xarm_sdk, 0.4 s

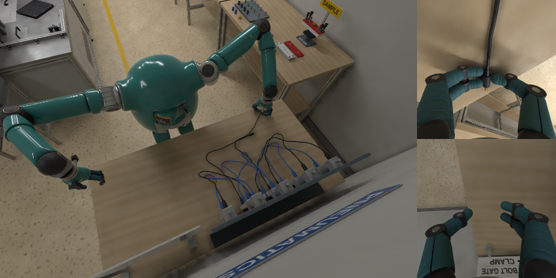R 345 -421 176, 1 0 -100, 0 100 0, 50, tips 0 -34 146, 12 33 147, -12 33 147. L 208 541 2, -11 12 -99, -73 -69 0, 12, tips 0 16 130, 12 -13 131, -12 -13 131. Base. Camera 722 -65 974, -42 20 -88, 40 92 2
right.set_servo_cartesian([344.8, -420.6, 176.3, -179.8, 0.4, 180.0])
right.set_gripper_position(335)
right.move_thumb(0.0, -33.8, 145.6)
right.move_index(11.5, 33.1, 146.6)
right.move_middle(-11.5, 33.0, 146.6)
left.set_servo_cartesian([207.8, 541.3, 1.9, -180.0, 9.6, -46.6])
left.set_gripper_position(78)
left.move_thumb(0.0, 15.7, 129.6)
left.move_index(11.5, -13.0, 130.6)
left.move_middle(-11.5, -12.8, 130.7)
base.move(0.0, 0.0, 0.0)

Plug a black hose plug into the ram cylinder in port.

right.set_servo_cartesian([345.0, -420.6, 176.0, -179.8, 0.4, 180.0])
right.set_gripper_position(340)
right.move_thumb(0.0, -34.1, 145.6)
right.move_index(11.5, 33.4, 146.7)
right.move_middle(-11.5, 33.4, 146.7)
left.set_servo_cartesian([207.8, 541.4, 2.0, -180.0, 9.6, -46.6])
left.set_gripper_position(43)
left.move_thumb(0.0, 13.8, 128.4)
left.move_index(11.5, -6.7, 130.6)
left.move_middle(-11.5, -9.3, 130.0)
